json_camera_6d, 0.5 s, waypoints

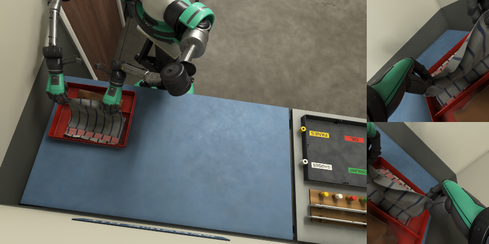R -551 -104 1166, -7 54 84, 3 84 -54, 0, tips 14 45 121, 21 54 125, 4 56 124, -12 51 122, -28 53 109. L -351 -64 1194, -14 54 83, 29 -78 56, 0, tips 16 -45 122, 20 -57 125, 4 -57 125, -13 -52 122, -28 -54 109. Base. Camera 2083, 7 -36 -93
{"right": {"position": [-0.551, -0.104, 1.166], "rotation": [0.997, 0.008, 0.073, 0.032, 0.841, -0.540], "gripper": 0.000, "thumb": [0.014, 0.045, 0.121], "index": [0.021, 0.054, 0.125], "middle": [0.004, 0.056, 0.124], "ring": [-0.012, 0.051, 0.122], "little": [-0.028, 0.053, 0.109]}, "left": {"position": [-0.351, -0.064, 1.194], "rotation": [-0.945, -0.324, 0.048, 0.294, -0.776, 0.558], "gripper": 0.000, "thumb": [0.016, -0.045, 0.122], "index": [0.020, -0.057, 0.125], "middle": [0.004, -0.057, 0.125], "ring": [-0.013, -0.052, 0.122], "little": [-0.028, -0.054, 0.109]}, "base": [0.000, 0.000, 0.000]}

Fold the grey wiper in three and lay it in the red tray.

{"right": {"position": [-0.550, -0.120, 1.185], "rotation": [0.997, 0.008, 0.073, 0.033, 0.833, -0.553], "gripper": 0.000, "thumb": [0.017, 0.055, 0.117], "index": [0.020, 0.045, 0.121], "middle": [0.004, 0.054, 0.123], "ring": [-0.013, 0.052, 0.122], "little": [-0.028, 0.054, 0.109]}, "left": {"position": [-0.351, -0.074, 1.215], "rotation": [-0.944, -0.326, 0.046, 0.294, -0.771, 0.565], "gripper": 0.000, "thumb": [0.019, -0.066, 0.110], "index": [0.020, -0.042, 0.118], "middle": [0.004, -0.049, 0.121], "ring": [-0.013, -0.052, 0.122], "little": [-0.028, -0.055, 0.109]}, "base": [0.000, 0.001, 0.000]}
